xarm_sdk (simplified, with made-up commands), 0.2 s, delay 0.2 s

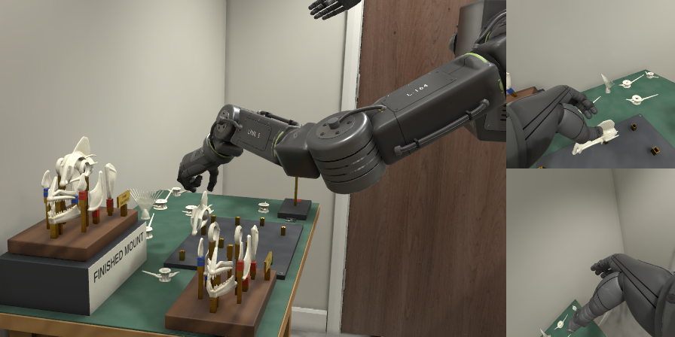R 427 -405 497, 72 46 -52, 47 -88 -12, 81, tips 13 -10 103, 18 89 104, 3 90 105, -11 90 102, -24 88 86. L 621 -8 112, 0 -50 -87, -100 0 0, 21, tips 13 -22 105, 20 -56 105, 6 -56 105, -9 -34 56, -18 -33 50. Base. Camera 306 1133 424, 17 -96 -22, -98 -19 3
right.set_servo_cartesian([426.6, -405.3, 497.0, -167.6, -57.5, 17.7])
right.set_gripper_position(850)
right.move_thumb(12.5, -10.4, 103.3)
right.move_index(17.8, 89.0, 104.3)
right.move_middle(3.3, 89.6, 105.3)
right.move_ring(-10.6, 89.9, 102.2)
right.move_little(-23.6, 87.9, 85.8)
left.set_servo_cartesian([620.6, -8.3, 111.7, 179.8, -29.8, -90.1])
left.set_gripper_position(223)
left.move_thumb(12.8, -22.2, 104.6)
left.move_index(20.1, -56.0, 105.3)
left.move_middle(5.6, -56.1, 105.2)
left.move_ring(-8.6, -33.6, 55.9)
left.move_little(-17.7, -33.3, 50.1)
base.move(0.0, 0.0, 0.0)

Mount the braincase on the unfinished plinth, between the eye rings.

right.set_servo_cartesian([426.5, -405.1, 497.2, -167.8, -57.5, 17.9])
left.set_servo_cartesian([620.2, -13.6, 101.8, 179.8, -29.8, -90.0])
left.set_gripper_position(214)
left.move_thumb(12.7, -22.4, 104.6)
left.move_index(20.0, -56.6, 105.5)
left.move_middle(5.5, -55.7, 105.2)
left.move_ring(-8.6, -33.6, 55.8)
left.move_little(-17.5, -33.3, 50.3)
